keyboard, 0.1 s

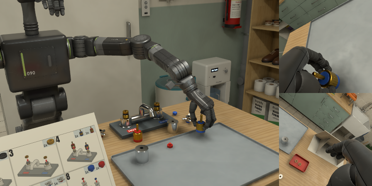R -282 62 1001, 0 100 0, 47 0 -88, 96, tips 15 -12 123, 21 106 124, 4 106 125, -13 107 122, -28 104 102. L 217 499 990, 0 100 0, -79 0 62, 26, tips 16 -26 124, 25 -67 125, 6 -67 125, -10 -41 58, -21 -40 53. Camera 1402, -1 34 94, 100 4 0

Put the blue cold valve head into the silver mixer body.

L> x15 ring 0 -1 -1 little 0 -1 -2
